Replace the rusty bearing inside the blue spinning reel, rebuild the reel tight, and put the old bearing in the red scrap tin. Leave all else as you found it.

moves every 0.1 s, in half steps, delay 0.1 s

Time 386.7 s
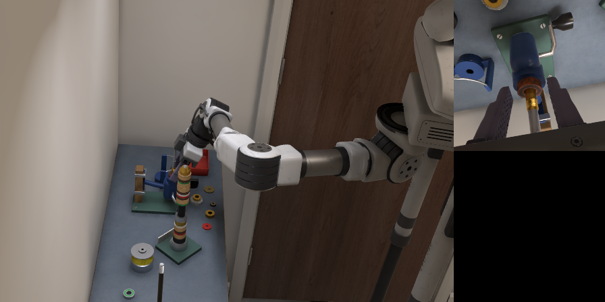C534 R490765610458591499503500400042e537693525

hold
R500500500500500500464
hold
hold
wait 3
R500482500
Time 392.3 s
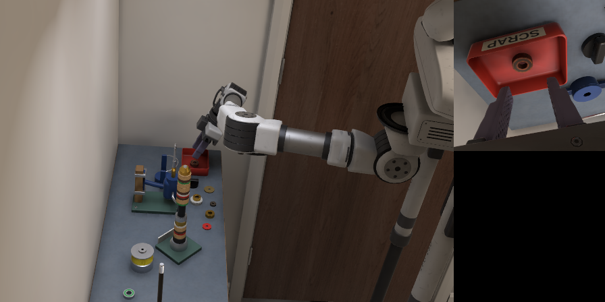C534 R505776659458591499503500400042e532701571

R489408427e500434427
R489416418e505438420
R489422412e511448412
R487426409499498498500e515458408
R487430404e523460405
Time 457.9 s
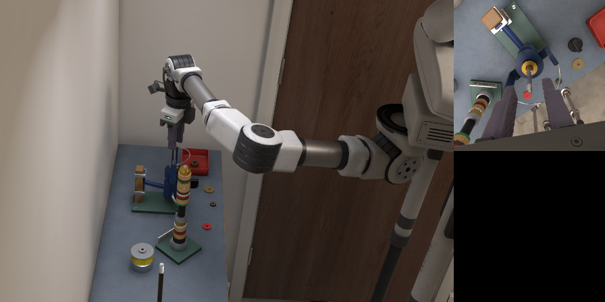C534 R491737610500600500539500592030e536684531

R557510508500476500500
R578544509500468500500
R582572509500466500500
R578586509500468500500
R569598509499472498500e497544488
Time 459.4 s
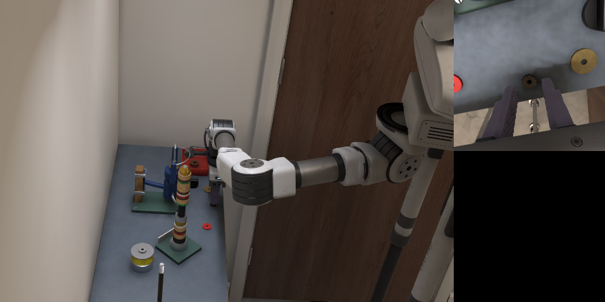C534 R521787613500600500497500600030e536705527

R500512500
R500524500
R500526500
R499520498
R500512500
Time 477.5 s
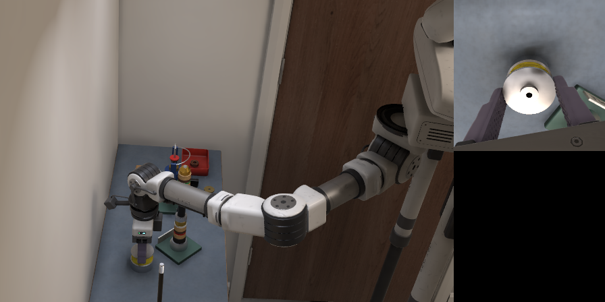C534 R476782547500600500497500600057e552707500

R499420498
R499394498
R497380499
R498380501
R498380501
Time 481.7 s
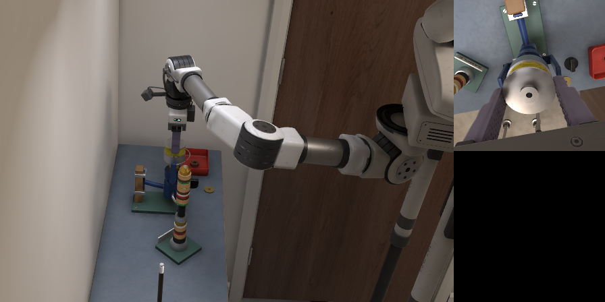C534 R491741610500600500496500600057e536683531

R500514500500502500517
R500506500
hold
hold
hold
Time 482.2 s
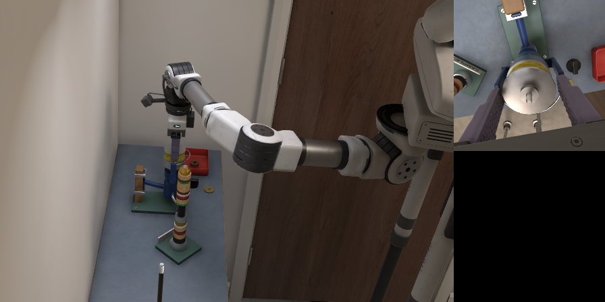C534 R491745610500600500497500600071e536685531

hold
hold
hold
R500482500
R500462500500500500472
R504452503
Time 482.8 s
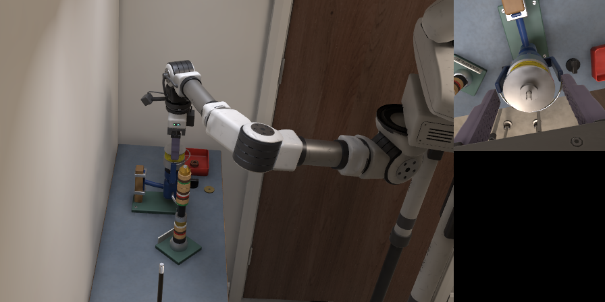C534 R491742610500600500497500600074e536684531

R512454510
R536470529
R561492548
R573522560
R576550561
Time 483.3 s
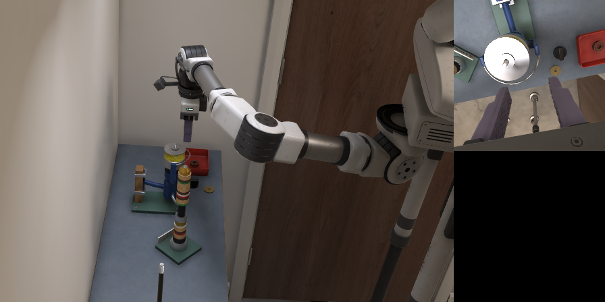C534 R501735617500600500497500600046e537679533

R567576552
R554592543
R543602533
R532608525
R521614516
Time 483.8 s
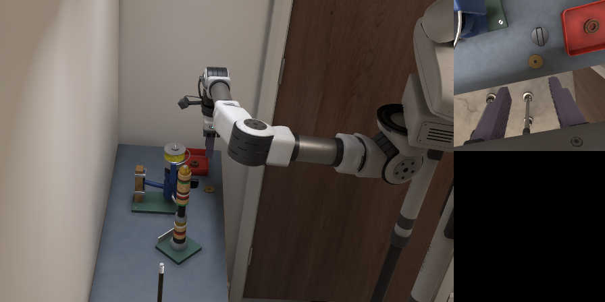C534 R516758629500600500497500600046e533688540

R513612509
R508598503
R503578501
R500552500
R500530500
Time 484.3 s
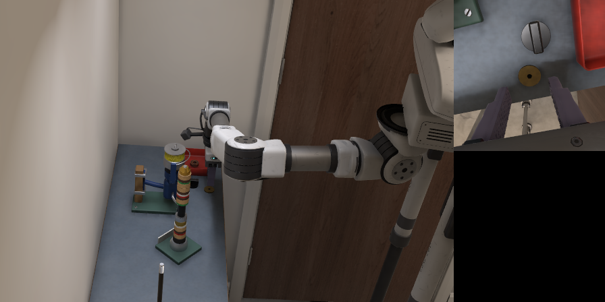C534 R518784631501600500497500600046e532701544

R500512500
hold
hold
R500512500
R500526500
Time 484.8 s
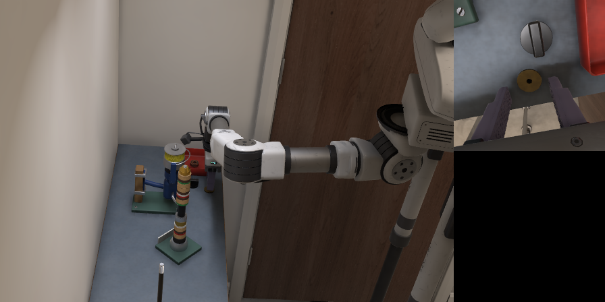C534 R518786631500600500497500600046e532703544

R500528500
R499522498
hold
R500504500
R500500500500500500460
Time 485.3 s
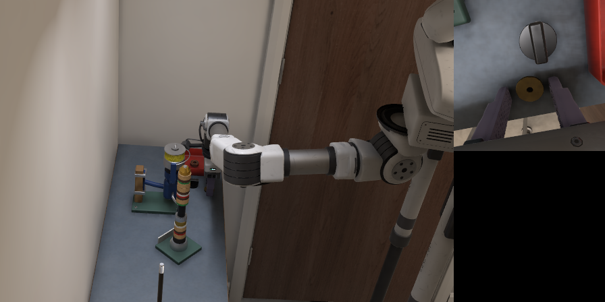C534 R518792631500600500497500600046e532706545

R500500500500500500460
R500500500500500500460
R500500500500500500460
hold
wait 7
R500482500
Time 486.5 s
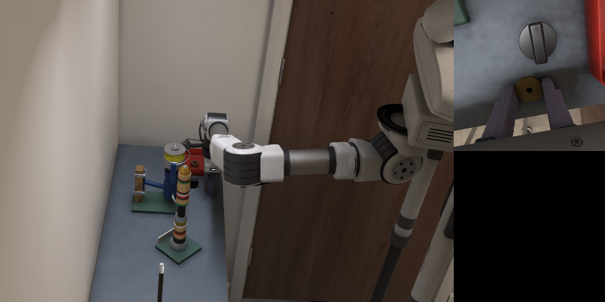C534 R518792631500600500497500600031e532706545

R500460500
R498428501
R498404501
R497390499
R494386496
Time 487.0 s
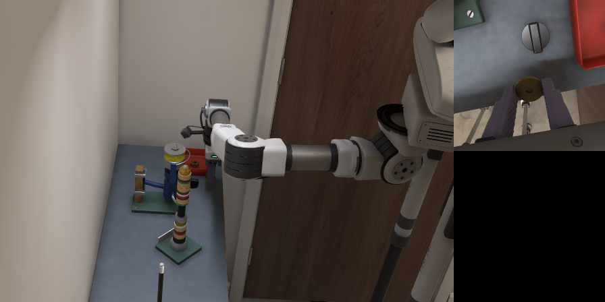C534 R518778631500600500497500600031e532699543

R487386491
R480388485
R468392475
R457400467
R446414457
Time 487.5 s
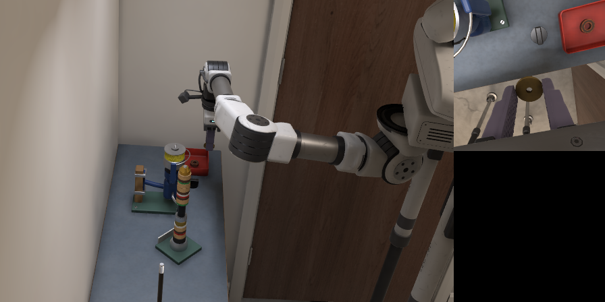C534 R514747627500600500497500600031e534683539

R433430448
R422456440
R421482438
R442508453
R466522472
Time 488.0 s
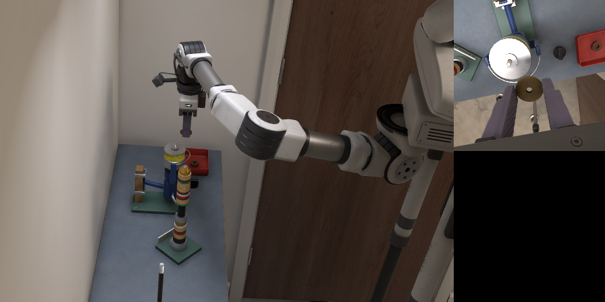C534 R498732615501600500497500600031e537678533

R485526487
R495522498
R500514500
hold
hold
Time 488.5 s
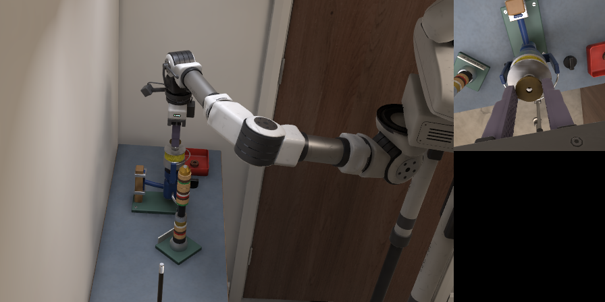C534 R491737610500600500497500600031e537681531

hold
R501504502
R499508503500498500500
R498512501
R500514500
hold
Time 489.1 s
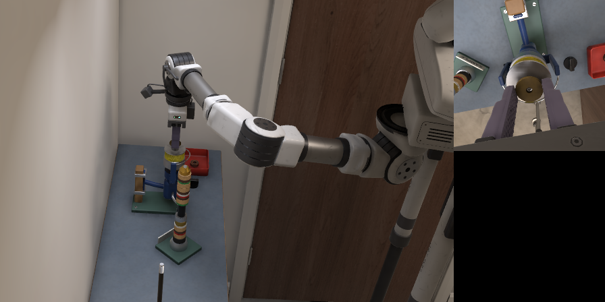C534 R491738610500600500496500600031e536681531

hold
R500500500
hold
hold
R500506500
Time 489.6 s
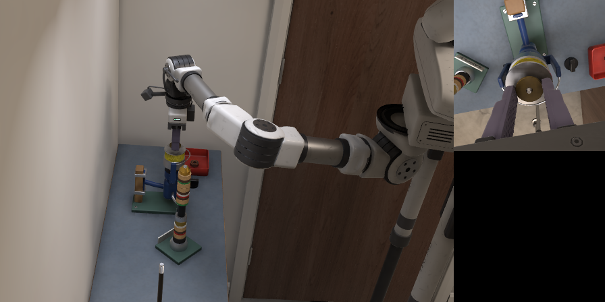C534 R491740610500600500496500600031e536682531

R500510500500500500515
R500508500
R500504500
hold
hold
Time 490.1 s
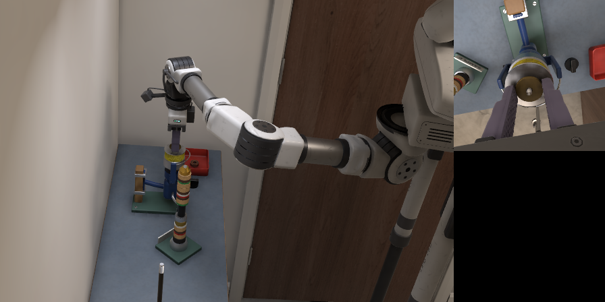C534 R491741610500600500496500600038e536683531

hold
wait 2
R498482501
R499462503500498500500
R503444507500488500500
R510442515500472500500
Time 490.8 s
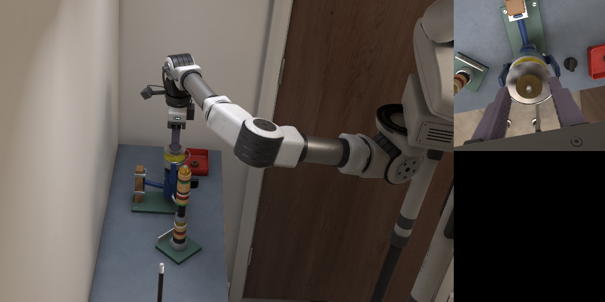C534 R491737610500600500496500600046e537681531

R517466530500450500500
R522498541500432500500
R524528546500420500500
R525548548500416500500
R525568548500416500500
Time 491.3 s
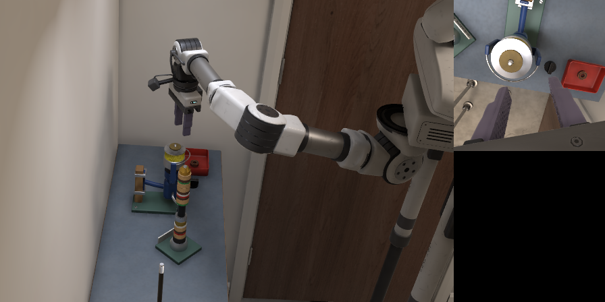C534 R496732618500600500449500586046e536676537

R525582548500416500500
R526594545500420500500
R525604541500424500500
R522614536500434500500
R517616530501446502500
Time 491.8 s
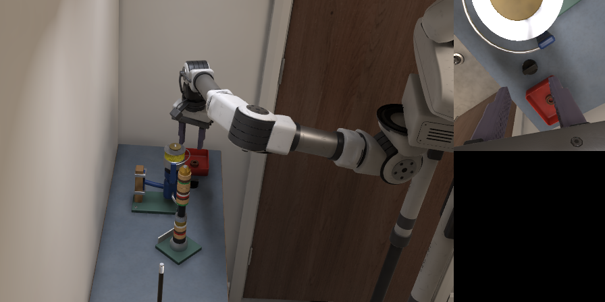C534 R502755631501600500404501528046e533683546

R512612521501464502500
R508600512500478500500
R503572505500490500500
R501542502
R500518500
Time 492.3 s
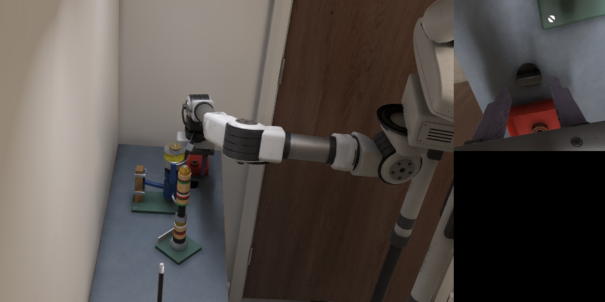C534 R505782636501600500400501497046e531696553

hold
R500500500
hold
R500502500
R500516500500502500500
R502532499500506500500
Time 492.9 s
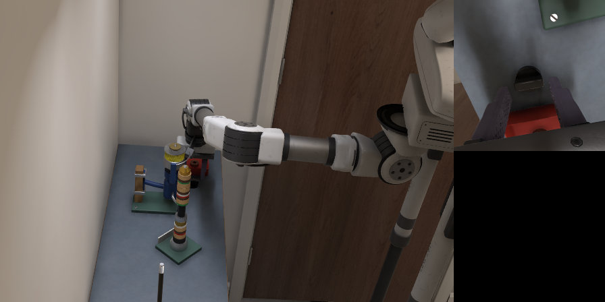C534 R505785636500600500400500497046e531697553

R502534499
R502526499
R500514500
hold
hold
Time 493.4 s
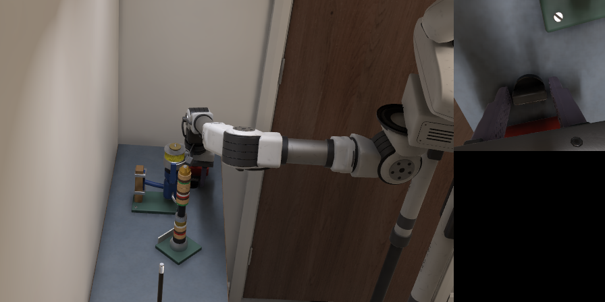C534 R505792636500600500400500500046e531701554

R500500500500500500460
R500500500500500500460
R500500500500500500460
hold
R500500500500500500460
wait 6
R500480500
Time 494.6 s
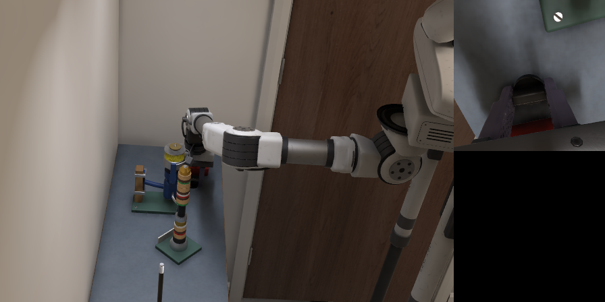C534 R505792636500600500400500500035e531701554

R500454500
R499420498500496500500
R498394496500490500500
R494380492500480500500
R491378486500468500500
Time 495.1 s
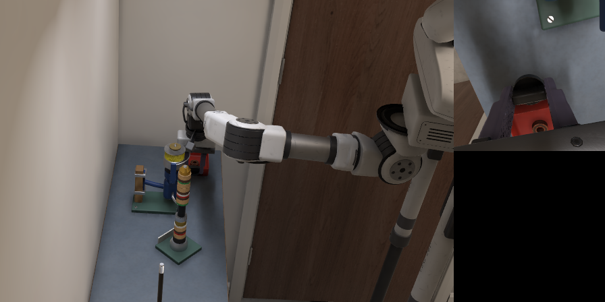C534 R505776635500600500400500496035e531692551

R487378477499450498500
R484382472499436498500
R481392469500426500500
R482406467498418501500
R480422463500414500500e513470476
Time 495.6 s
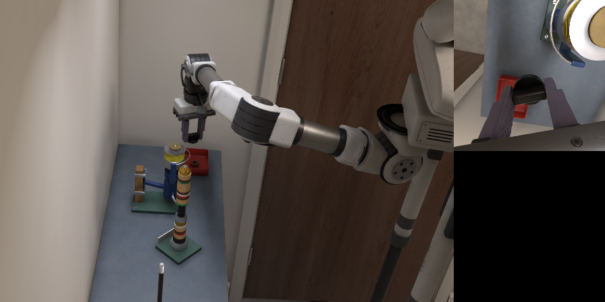C534 R502744629500600501414500450035e535674545

R478436464500414500500e507496472
R478448464500416500500e504502476
R480458463500416500500e507494477
R480470463500414500500e503502479
R480482463497414499500e504504480
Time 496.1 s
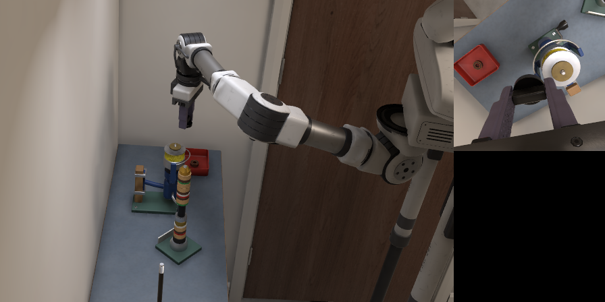C534 R496727619500600501475501403035e538670538

R481504465497416499500e506498481
R482520467500422500500e508494480
R488540475501442502500
R493552486500466500500
R497546495500486500500
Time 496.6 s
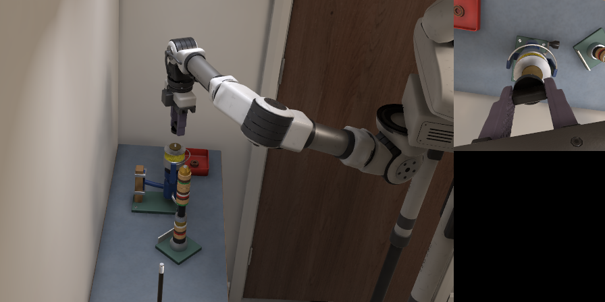C534 R492730611500600500545500410035e539670533

R499530498
R500514500
hold
hold
hold
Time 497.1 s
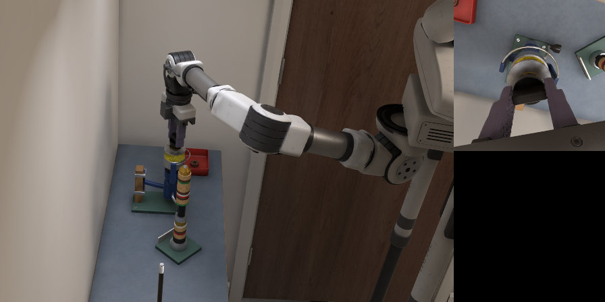C534 R491737610500600500550500413035e539673532

R500502500
R500506500
R500512500
R500514500
hold
hold
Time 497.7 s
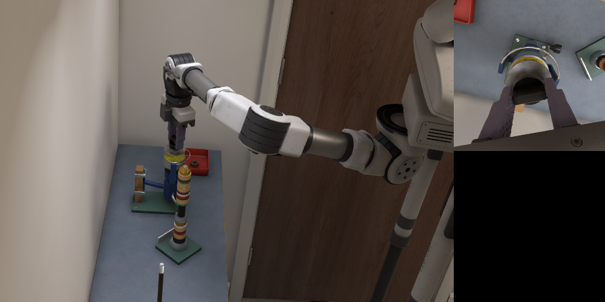C534 R491739610500600500550501413035e538674532

R503506501499544498500
R503506501499590498500
R502506499499608498500
R502506499499610498500
R502506499499610498500
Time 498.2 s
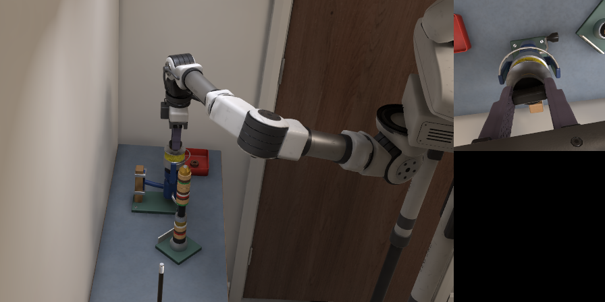C534 R491739610500600500501500400035e538677532

R500506500499612498500
R500506500500612500500
R500506500500610500500
R500506500499610498500
R500506500499610498500
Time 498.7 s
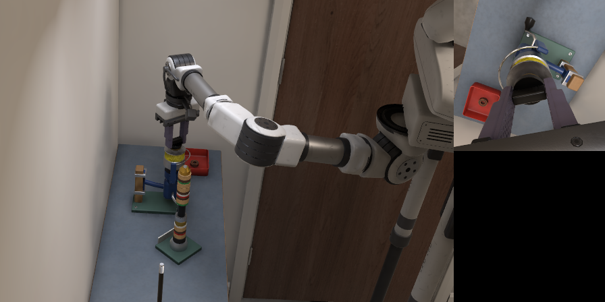C534 R491739610500600500416500446035e537681531

R500506500500610500500
R500506500500612500500
R500506500499612498500
R498506501499610498500
R498504501500610500500
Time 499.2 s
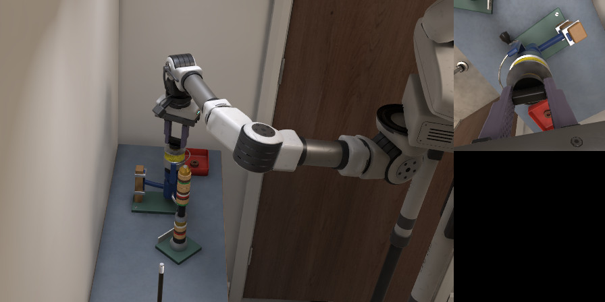C534 R491739610500600500410500543035e536685531

R498504501500610500500
R498504501499612498500
R498504501499612498500
R498504501499610498500
R498504501499610498500
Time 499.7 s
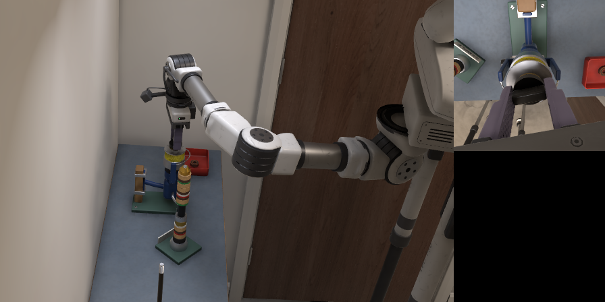C534 R491739610500600500488500599035e536688531

R499504503500610500500
R499502503500604500512
R499502503499566498500
R499502503500526500500
hold
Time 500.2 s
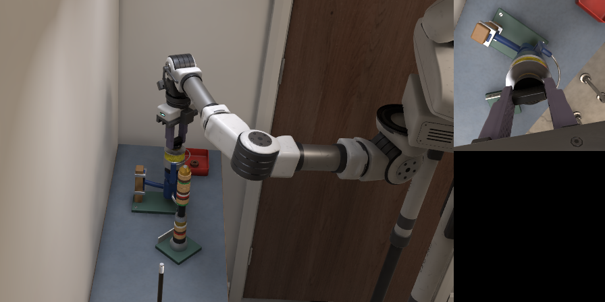C534 R491739610500600500569500573036e535690531

hold
hold
R500500500500456500500
R500500500500412500500
R499500498500396500500
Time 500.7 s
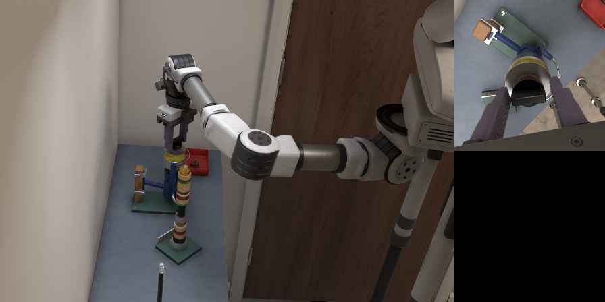C534 R491739610500600500554500584047e535689531

R500500500500396500500
R500500500500394500500e500498500
R500500500500394500500
R500500500500396500500
R500500500500396500500
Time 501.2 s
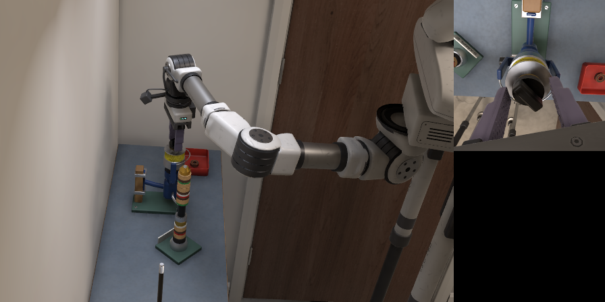C534 R491739610500600500460500592047e535688531

R500500500500394500500
R500500500500394500500
R500500500500394500500
R500500500500394500500
R500500500498396501500
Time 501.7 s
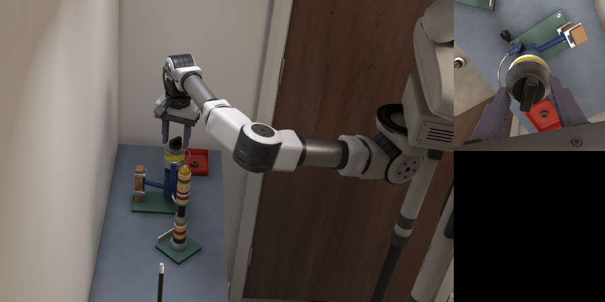C534 R491739610500600500402500518047e536685531

R500500500498396501500
R500500500500394500500
R499500498500394500500
R499500498500396500500
R500500500501396502500
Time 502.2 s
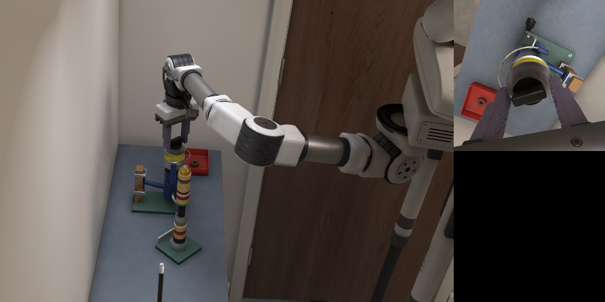C534 R491739610500600500430500429047e537681531

R502500499500394500500
R502498499500394500500
R501500502498394501500
R500500500498396501500
R500500500500396500500
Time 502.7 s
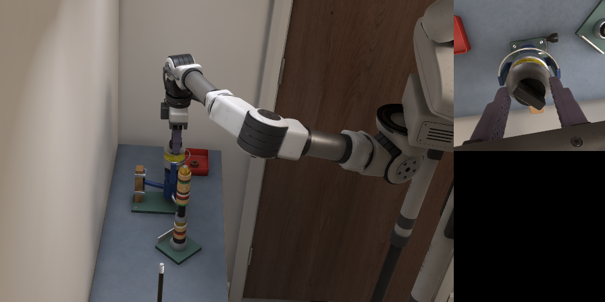C534 R491739610500600500520500402047e538676532

R500500500500394500500
R500500500500394500500
R500500500500394500500
R499498498498394501500
R500500500498402501460
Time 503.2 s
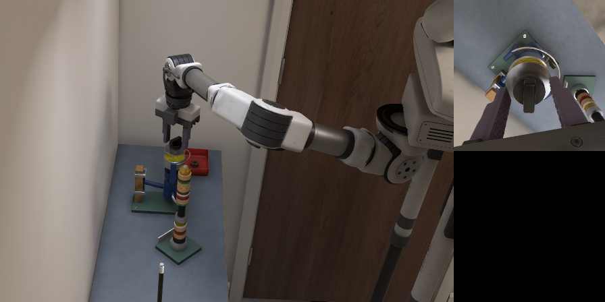C534 R491739610500600500592500462047e539671533

R500500500500436500460
R500500500500472500460
hold
hold
R500500500500500500464
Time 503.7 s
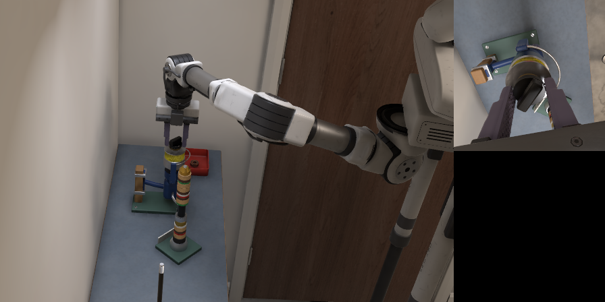C534 R491739610500600500600500501035e540667535

hold
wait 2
R500500500500544500500e495518494
R500500500500588500500
R500500500502606499500
R500500500502606499500
